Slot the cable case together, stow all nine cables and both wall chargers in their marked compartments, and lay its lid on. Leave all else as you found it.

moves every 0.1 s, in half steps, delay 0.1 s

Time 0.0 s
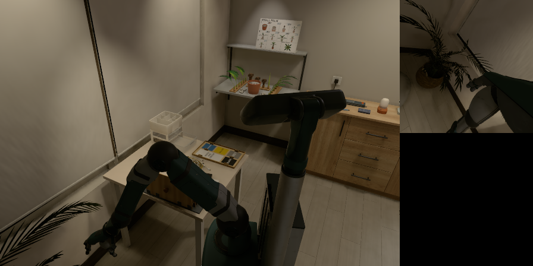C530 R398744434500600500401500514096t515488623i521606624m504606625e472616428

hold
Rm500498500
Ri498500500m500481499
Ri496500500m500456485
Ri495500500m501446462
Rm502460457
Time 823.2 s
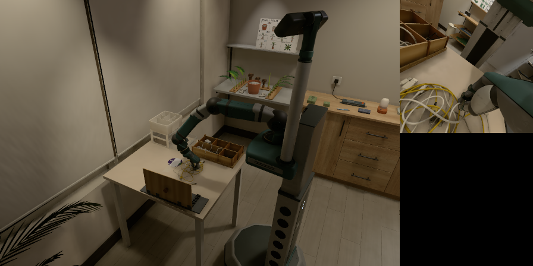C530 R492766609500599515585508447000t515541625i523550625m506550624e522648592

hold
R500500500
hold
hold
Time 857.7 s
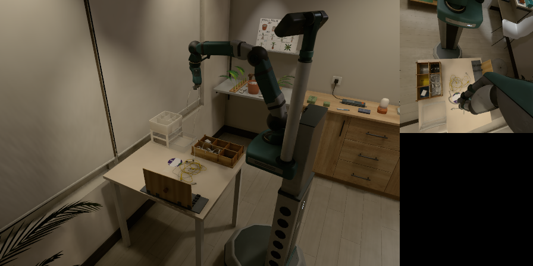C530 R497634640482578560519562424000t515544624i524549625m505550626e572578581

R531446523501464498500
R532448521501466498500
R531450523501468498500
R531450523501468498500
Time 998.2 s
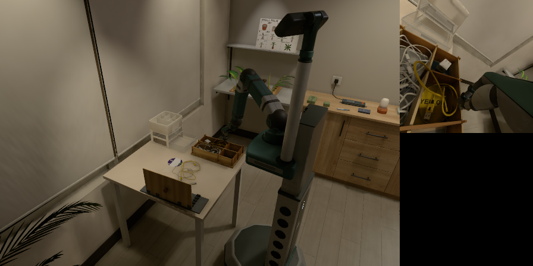C530 R547759681505600503454500589000t515543625i524549625m506549626e570621633

R456500484502486497500t500500499i500501500m500501499
R463508483502492501500
R474520485500498504500
R487532486498506508500t500503499i499499500
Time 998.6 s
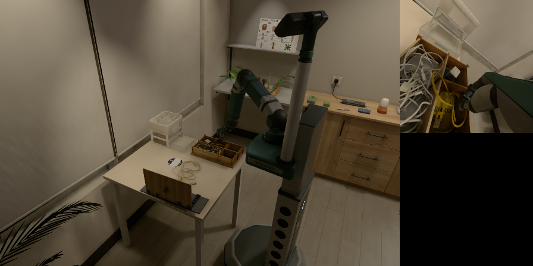C530 R540760678506600504447500585000t516542625i524551626m507550626e566623632

R496540486497514512500t500504499m499499499
R501544487496518514500t500511498i499494498m499493498
R503538488497516512500t501515496i498492497m499491497
R502506492499510509500t501516495i498492497
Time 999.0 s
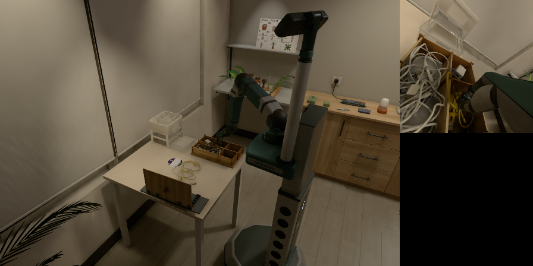C530 R539767676499600502454498589000t515543625i524551626m506550626e564629634

R502472497500506504500
R500444500
R500436500
R500432500500500500500
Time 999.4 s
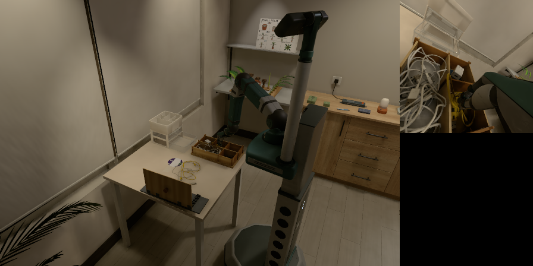C530 R539761675495600501459497591000t515544625i524550626m506549626e565622632

R501436498
R500458500
R500484500t500499499i499501500m500501499
hold
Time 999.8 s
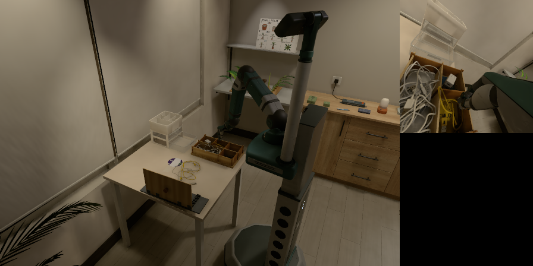C530 R539751674495600502459496591000t515544625i524550626m506549627e567615628

Rt500499499i500501500m500501499
Rt500502498i500499499
Rt500503498i500498499m500499499
R500488500t500505499i499497499m500498499
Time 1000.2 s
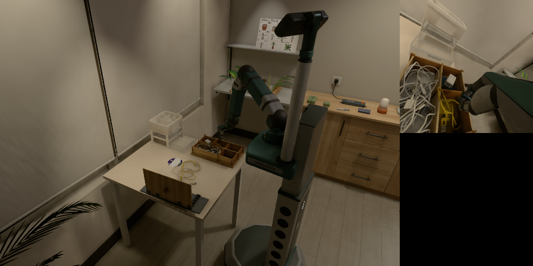C530 R539751675495600501459497591000t515542624i524551625m506551626e567615628

R502454501t500505499
R510428506491502495500
R538438522469506482500t500504499i499498500m499499500
R567468539445510471500
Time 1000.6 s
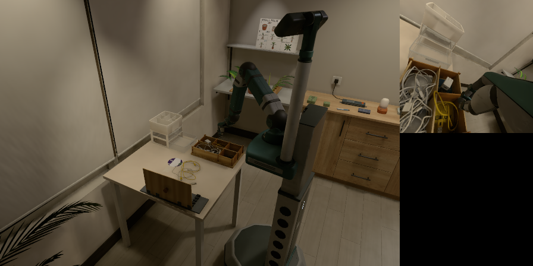C530 R540741675497600497460501592000t515543624i524551625m507550625e572605624

R586492550430514466500t500503498
R586502548429512470500t501502499i500498499m500500499
R556502528456506484500
R522500510482502494500t501504499m500499499
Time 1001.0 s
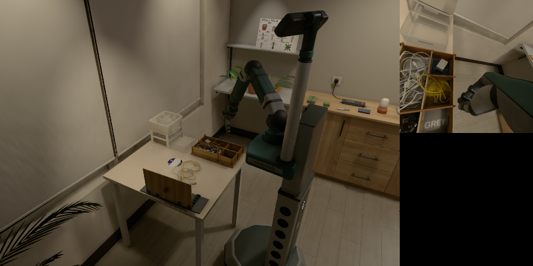C530 R555739682514590458471545585000t515542624i524550626m506550625e577609629

Rm500499500
R500500500500500500500t501504499i500501500
R502502501
Rt501503499
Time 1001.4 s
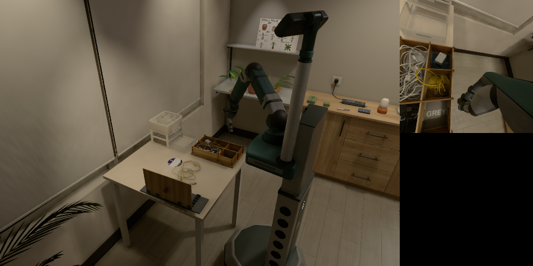C530 R558739683516586451473551581000t515541625i524548625m506550625e579612631

Ri501502500
hold
hold
hold
Rt500503499
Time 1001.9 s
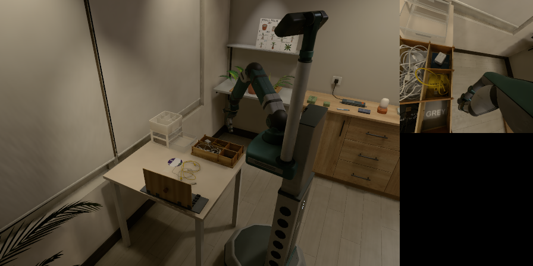C530 R558739683516586451473551582000t515541624i524549625m506550625e579612631

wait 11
Rt500502499i501503501
hold
Rt500503498i501502500
Rt500504498m500499499
hold
R487498490508500502500t500503499i501503500
R454498468526502511500t500497500i501506501m501505501
R426496445541502521500t500488500i501515501m501512500
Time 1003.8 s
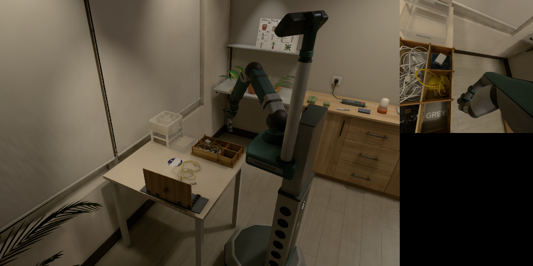C530 R556739682514588455473548584000t515541624i524548625m506550625e578611631

R414494434547502527500t500485501i501517501
R416500437543500530500t500488500i501514500m500511500
R422512443537498531500t500495500i500507499
R437528454529498526500i499503499
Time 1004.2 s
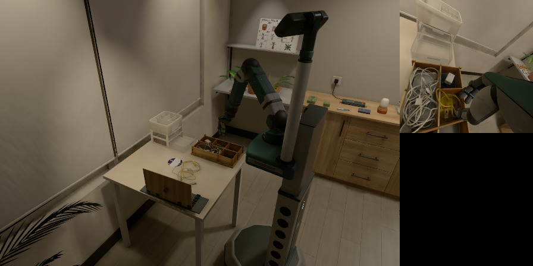C530 R539739671496599484467514593022t514527624i525565626m507564625e571603622

R460548470516498516500
R480554486i499500500
R492534498
R497512498t500501500
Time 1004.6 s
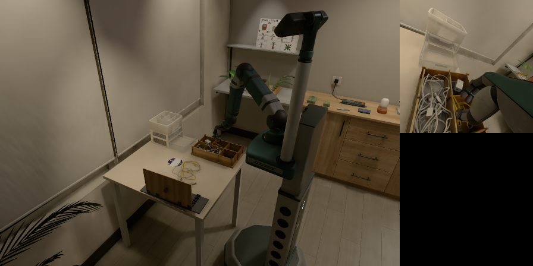C530 R531748666487599493465502594025t515527624i524567625m506566625e564611624

hold
hold
R496514502
R494528503
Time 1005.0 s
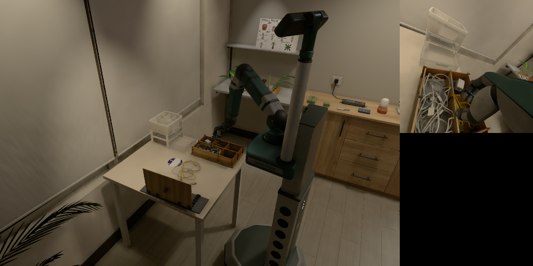C530 R531749666487599494465502594024t515527624i524566625m506566625e563611624

R492534502500498500500
R496528500
R498518499
hold
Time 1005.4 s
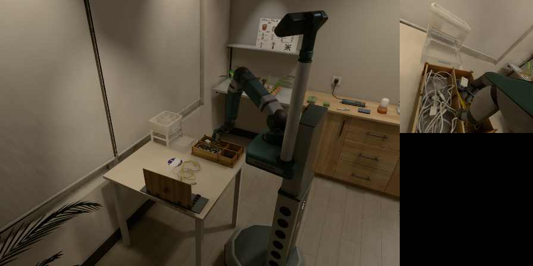C530 R530755666487599493465502594024t515527624i524566625m506566625e561617627

hold
hold
Rt500503500i500495500m500496500
hold
Rt500503500i500494500m500496500
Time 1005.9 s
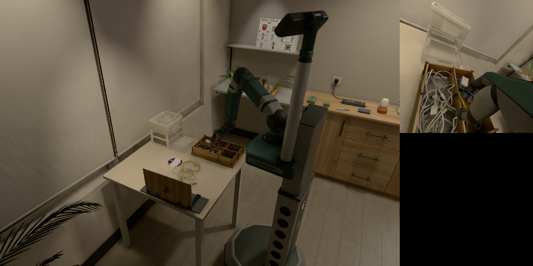C530 R530755666487599493465502594018t515530624i524563626m506563625e561618627

Rt500503500i500494500m500495500
Ri500494500
Rt500503500i500494499m500495500
Rt500503500i500494499m500495500
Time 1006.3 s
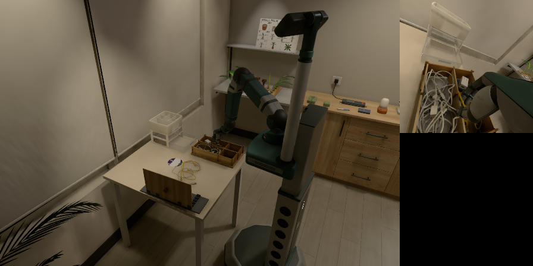C530 R530755666487599493465502594010t515532624i524556626m506558625e561618627

Rt500503500i500495500m500495500
Rt500503500i500496500m500495500
Rt500504501i500495500m500495500
Ri500495499m500495500
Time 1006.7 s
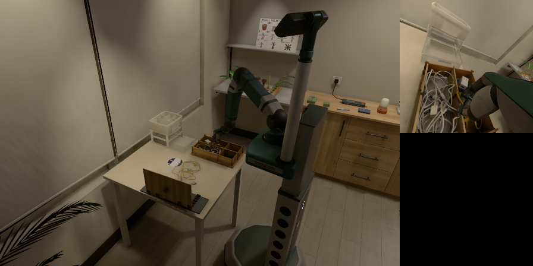C530 R530755666487599493465502594001t515535624i524551625m506552625e561618627

Rt500505500m500494500
Rt500508499i499497499
Rt500508499
Rt501509497i498496498m499495497
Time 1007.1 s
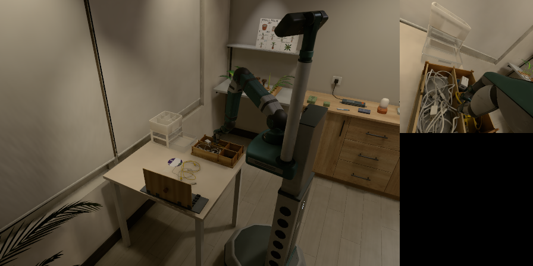C530 R530755666487599493465502594000t515537626i525548625m507550627e561618627

Rt501514495i497494497m499492495
Rt502518493i497493497m498490494
Rt502517494
hold
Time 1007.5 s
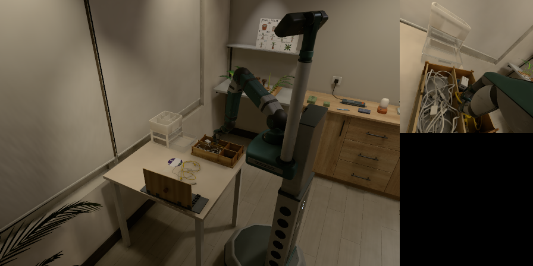C530 R530755666487599493465502594000t513539625i523547624m506549626e561618627

hold
hold
hold
hold
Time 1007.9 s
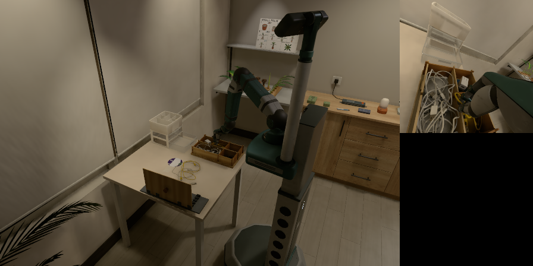C530 R530755666487599493465502594000t513539625i523546624m506549626e561618627

hold
R500498500
R500494500
hold
hold
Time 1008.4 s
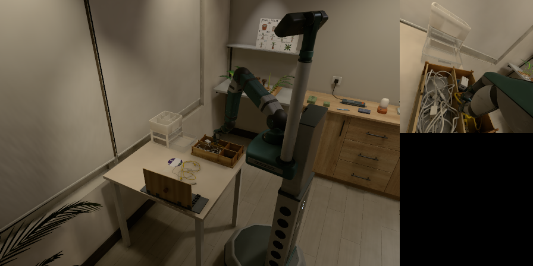C530 R530755666487599494465501594000t513539625i523546624m506549626e561617626

R500500500
hold
hold
R507498516503496495500
R515496534503492490500
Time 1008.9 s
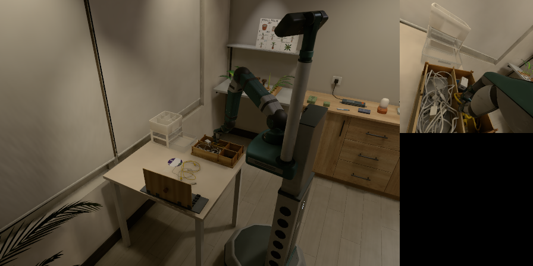C530 R530754666487599493465501594000t513539625i523546624m506549626e561617626

R523498541505488487500
R526502536505488487500
R533512524507490488500
R535522511508490491500
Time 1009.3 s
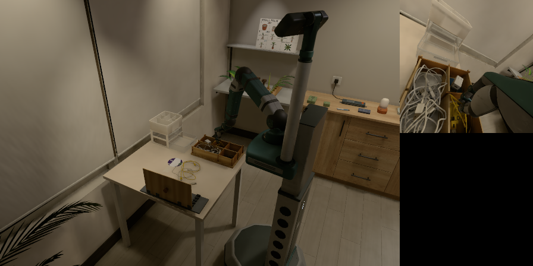C530 R534754673495600496458502591000t513539625i523546624m506549626e564617628

R529534503507494495500
R516542500505498499500
R505546499503500502500
R501548498503502502500
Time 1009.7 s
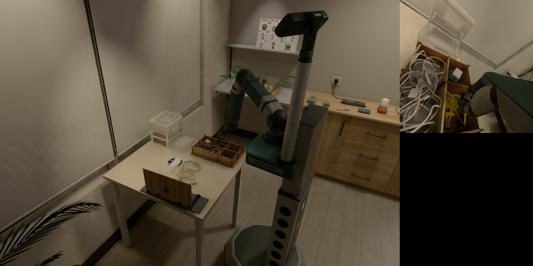C530 R539761675500600501454499589000t513539625i523546624m506549626e566623632

R498548499502502504500
R498544499502502504500
R498528499
R498512499
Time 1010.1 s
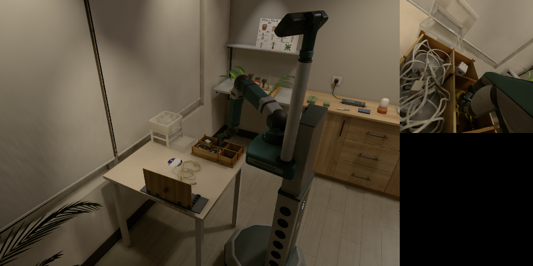C530 R539771674498600503456497590000t513539625i523546624m506549626e564633635

hold
hold
R500496500m500492496
R500494500t503509497i500501500m500498498
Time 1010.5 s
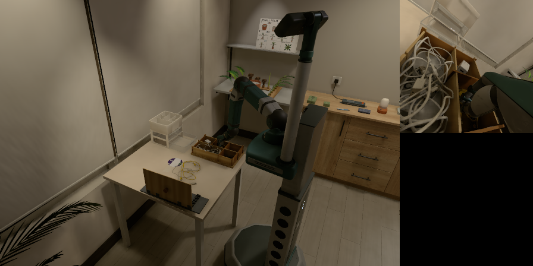C530 R539772674497600503456496590000t513539625i523546624m506549626e564633635

R500492500t502498499i501510501m501509499
R500492500t502489500i501516501m500518501
R500492500t501487500i501515501m500516499
R500492500i500512500
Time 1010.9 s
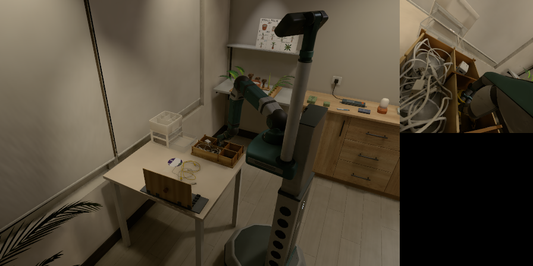C530 R539770674497600503456496590011t515534624i524558625m507561626e564632635

R502488497t500496500m500502499
R501486494
R503480490
R504474489
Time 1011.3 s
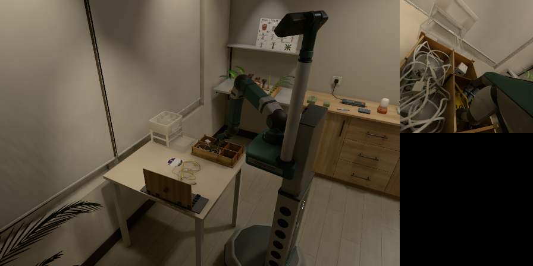C530 R539768674497600503456496590024t515527624i524566625m506566625e564630634

R507468488
R506462490
R506458490
R505458491
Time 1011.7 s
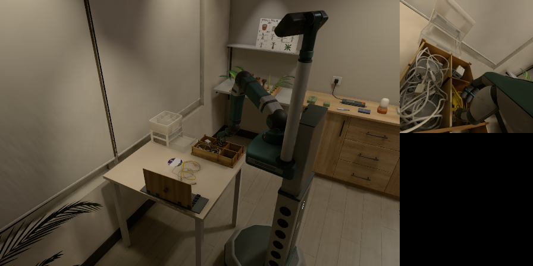C530 R541761671497600503456496590024t515527624i524566625m507566625e566621631

R502472497
hold
hold
hold
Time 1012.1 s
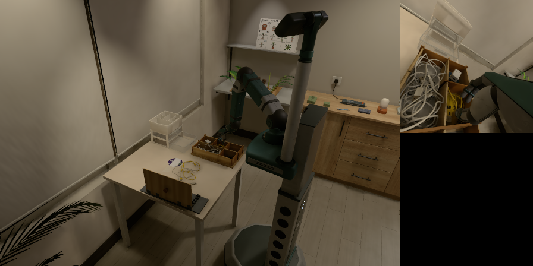C530 R541756670497600503456496590024t515527624i524566625m507566625e566618630

R500464500
R500430500
R505414503495500497500
R513422510488504493500
